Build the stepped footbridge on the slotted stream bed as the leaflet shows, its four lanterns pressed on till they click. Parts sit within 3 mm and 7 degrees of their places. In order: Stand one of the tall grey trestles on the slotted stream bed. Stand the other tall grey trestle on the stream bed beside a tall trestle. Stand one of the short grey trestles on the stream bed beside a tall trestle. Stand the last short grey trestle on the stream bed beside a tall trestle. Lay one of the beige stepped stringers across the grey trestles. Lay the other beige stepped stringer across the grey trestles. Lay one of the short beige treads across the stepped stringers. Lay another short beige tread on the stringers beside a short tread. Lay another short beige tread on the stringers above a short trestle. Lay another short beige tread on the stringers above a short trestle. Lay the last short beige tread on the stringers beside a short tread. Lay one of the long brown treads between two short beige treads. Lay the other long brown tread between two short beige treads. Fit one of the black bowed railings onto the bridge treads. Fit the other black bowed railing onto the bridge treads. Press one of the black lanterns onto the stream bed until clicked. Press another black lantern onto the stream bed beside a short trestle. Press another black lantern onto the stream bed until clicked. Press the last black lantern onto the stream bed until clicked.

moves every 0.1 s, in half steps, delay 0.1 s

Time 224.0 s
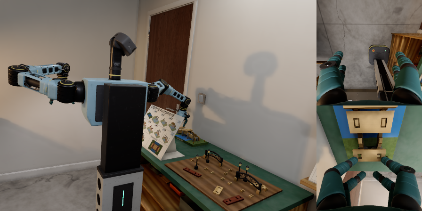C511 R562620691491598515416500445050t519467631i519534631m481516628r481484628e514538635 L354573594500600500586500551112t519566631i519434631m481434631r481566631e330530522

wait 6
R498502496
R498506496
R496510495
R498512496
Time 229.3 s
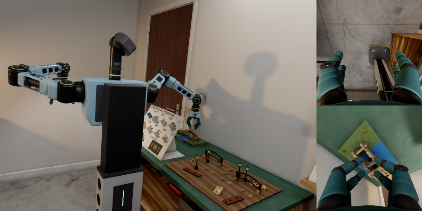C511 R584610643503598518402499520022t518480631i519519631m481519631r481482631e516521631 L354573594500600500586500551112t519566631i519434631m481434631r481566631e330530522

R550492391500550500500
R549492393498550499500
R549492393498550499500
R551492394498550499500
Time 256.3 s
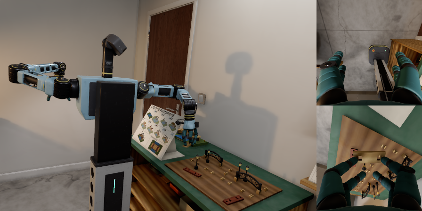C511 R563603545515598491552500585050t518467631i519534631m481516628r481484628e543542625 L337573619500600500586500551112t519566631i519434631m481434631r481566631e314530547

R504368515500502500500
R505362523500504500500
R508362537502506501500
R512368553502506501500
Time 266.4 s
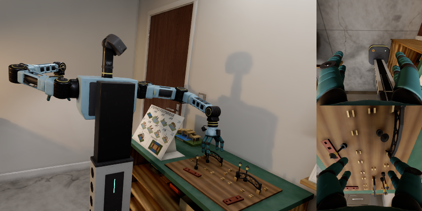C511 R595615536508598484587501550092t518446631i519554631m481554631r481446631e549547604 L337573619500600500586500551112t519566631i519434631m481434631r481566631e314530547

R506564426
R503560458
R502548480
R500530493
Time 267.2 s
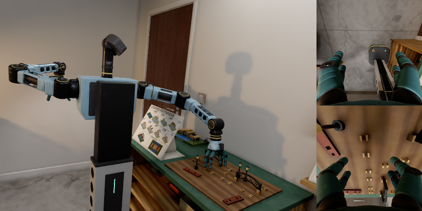C511 R596627523509598483587501549092t518446631i519554631m481554631r481446631e549552592 L337573619500600500586500551112t519566631i519434631m481434631r481566631e314530547

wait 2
R497500500
R499502502
hold
R499500502
hold
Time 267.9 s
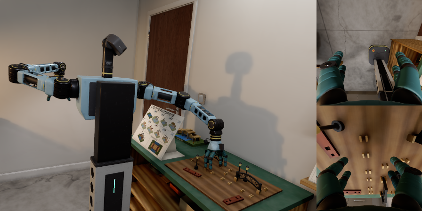C511 R596628523509598483587501549092t518446631i519554631m481554631r481446631e549552592 L337573619500600500586500551112t519566631i519434631m481434631r481566631e314530547

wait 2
B499500500
B493503500
B483509500
B471515500
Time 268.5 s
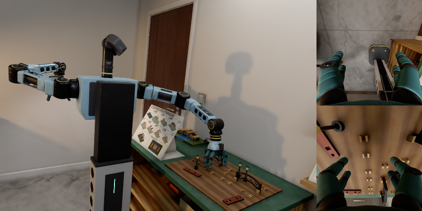C511 R597627523509598483587501549092t518446631i519554631m481554631r481446631e549552589 L337574618500600499586500551112t519566631i519434631m481434631r481566631e314530544

B460520500
B451524500
B445528500
B441529500
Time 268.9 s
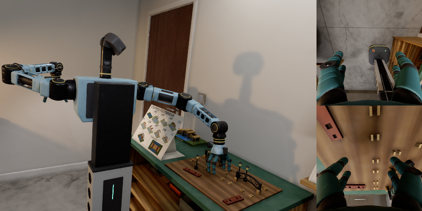C511 R598627503509598483587501549092t518446631i519554631m481554631r481446631e551552568 L339573598500600500586500551112t519566631i519434631m481434631r481566631e315530523

B440530500
B441529500
B445528500
B451524501
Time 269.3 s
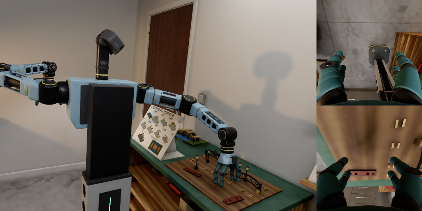C511 R600628475509598483587501549092t518446631i519554631m481554631r481446631e553552541 L341573571500600500586500551112t519566631i519434631m481434631r481566631e317530496

B459520501
B469515500
B481510499
hold
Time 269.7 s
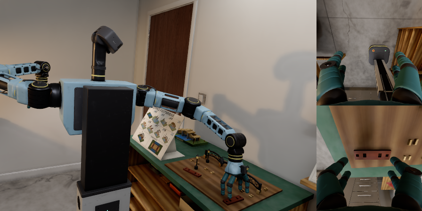C511 R601628457509598484587500549092t518446631i519554631m481554631r481446631e554552527 L342573552500600500586500551112t519566631i519434631m481434631r481566631e319530481

hold
hold
hold
hold
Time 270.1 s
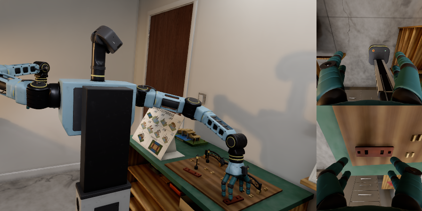C511 R601627458509598483587501549092t518446631i519554631m481554631r481446631e554552526 L342574553500600500586500551112t519566631i519434631m481434631r481566631e319530481

hold
hold
hold
hold
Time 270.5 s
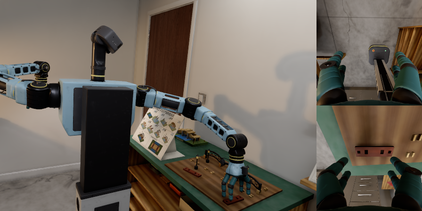C511 R601628457509598483587501549092t518446631i519554631m481554631r481446631e554552526 L342573552500600500586500551112t519566631i519434631m481434631r481566631e319530481

R510508507
R520518510
R520532510501500498500
R514538505
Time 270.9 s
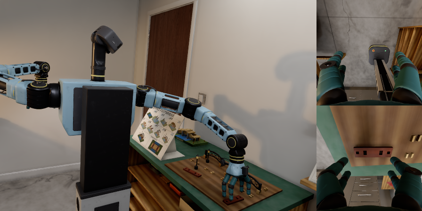C511 R603629458509598483587501549092t518446631i519554631m481554631r481446631e554553525 L342573553500600500586500551112t519566631i519434631m481434631r481566631e319530481

R506534502
R500526500
R498514499
R498508499
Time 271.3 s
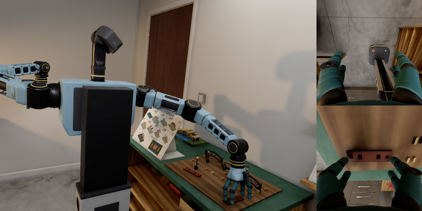C511 R604635459509598484587500549092t518446631i519554631m481554631r481446631e554555523 L342573553500600500586500551112t519566631i519434631m481434631r481566631e319530481

hold
hold
hold
Rt500513500i500488500m500489500r500512500
hold
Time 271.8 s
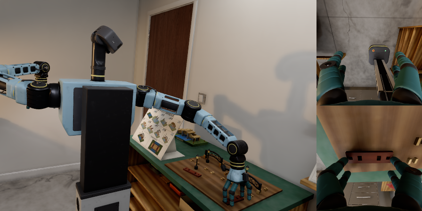C511 R604635459509598484587500549082t518451631i519550631m481550631r481451631e554555523 L342573553500600500586500551112t519566631i519434631m481434631r481566631e319530481

Rt500512500i500488500m500489500r500511500
Rt500501500i500498500m500501500r500499500
R500500500t500505500i500491500m500496500r500504500
Rt500510500i500484500m500490500r500510500
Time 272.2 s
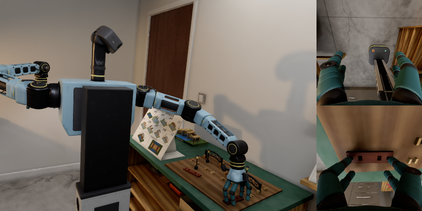C511 R604635459509598484587500549079t518454631i519549631m481545631r481456631e554555523 L342573553500600500586500551112t519566631i519434631m481434631r481566631e319530481

Rt500513500i500480500m500484499r500516499
hold
R500492500
R500476500m500497500r500503500
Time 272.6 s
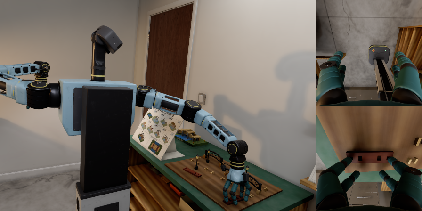C511 R604635459509598484587500549079t518454631i519549631m481530631r481471631e554555523 L342573553500600500586500551112t519566631i519434631m481434631r481566631e319530481

R498460499
R498450499
R498452499
R498464499
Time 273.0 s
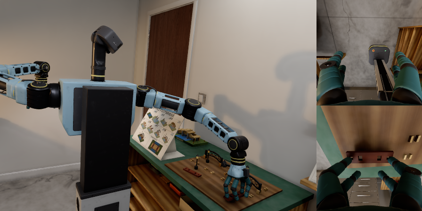C511 R604628459510598484587500549079t518454631i519549631m481529631r481471631e554553526 L342573553500600500586500551112t519566631i519434631m481434631r481566631e319530481

R501476498
R500488497
hold
R498496499
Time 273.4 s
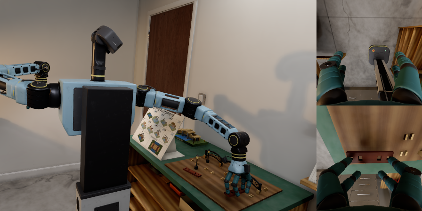C511 R605625459509598484587500549079t518454631i519549631m481529631r481472631e554552526 L342573553500600500586500551112t519566631i519434631m481434631r481566631e319530481

hold
hold
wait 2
B506497500
B516492500
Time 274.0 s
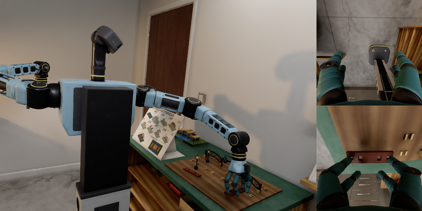C511 R604625459509598484587500549079t518454631i519549631m481529631r481472631e554552527 L342573553500600500586500551112t519566631i519434631m481434631r481566631e319530482

B528485500
B539480500
B548476501
B555472501
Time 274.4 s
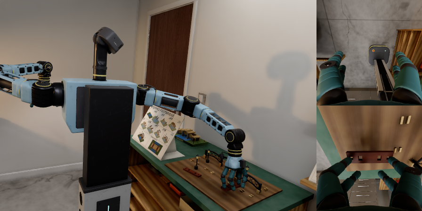C511 R603625479509598484587500549079t518454631i519549631m481529631r481472631e553551544 L341573573500600500586500552112t519566631i519434631m481434631r481566631e317530498

B559470501
B560469500
B559470500
B555472500
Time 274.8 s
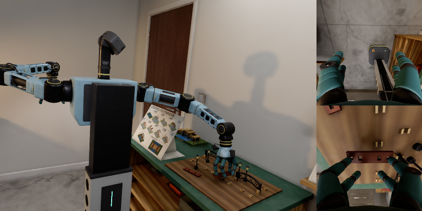C511 R601625504509598484587500549079t518454631i519549631m481529631r481472631e551552571 L339573597500600500586500552112t519566631i519434631m481434631r481566631e316530525

B549475501
B541479501
B531484500
B519490500
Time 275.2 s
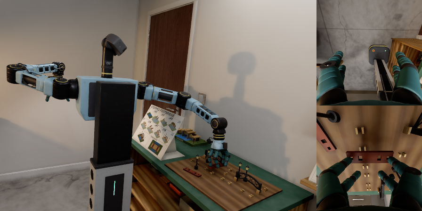C511 R600625524510598483587500549079t518454631i519549631m481529631r481472631e550552590 L338574617500600499586500552112t519566631i519434631m481434631r481566631e314530544

hold
hold
hold
hold
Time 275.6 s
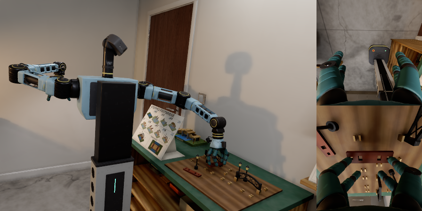C511 R600625525509598484587500549079t518454631i519549631m481529631r481472631e550552592 L338573617500600500586500552112t519566631i519434631m481434631r481566631e314530546

hold
hold
hold
hold
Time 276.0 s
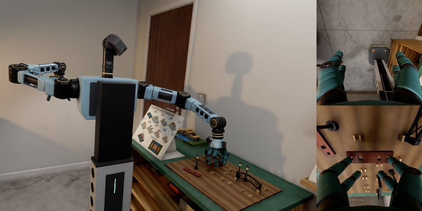C511 R600625526509598484587500549079t518454631i519549631m481529631r481472631e550552593 L338573619500600500586500552112t519566631i519434631m481434631r481566631e314530546

hold
hold
hold
R499494502
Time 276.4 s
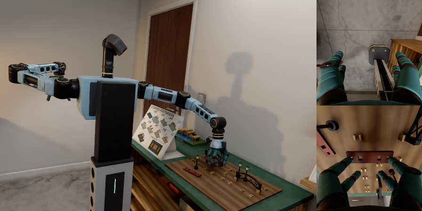C511 R600625525509598484587500549079t518454631i519549631m481529631r481472631e550552593 L338573618500600500586500552112t519566631i519434631m481434631r481566631e314530546

R499474502
R499450509
R497420528
R494404553
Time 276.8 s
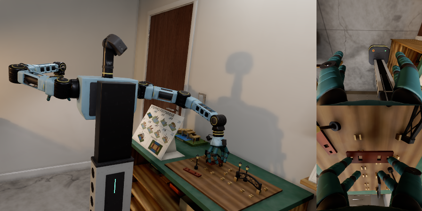C511 R600619527510598484587500549079t518454631i519549631m481529631r481472631e550549596 L338573618500600500586500552112t519566631i519434631m481434631r481566631e314530546

R492410583500498500500
R488428609
R486454628
R485474640502498501500
